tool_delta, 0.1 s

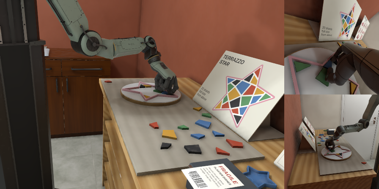R 143 372 1090, 0 100 0, 78 0 -62, 16, tips 23 32 129, 23 79 131, 8 54 76, -13 50 68. Base. Camera 409, 2 34 94, 100 -7 0

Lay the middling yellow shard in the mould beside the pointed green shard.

R500500500500500500501t500500499i500502500m500498508r500499506
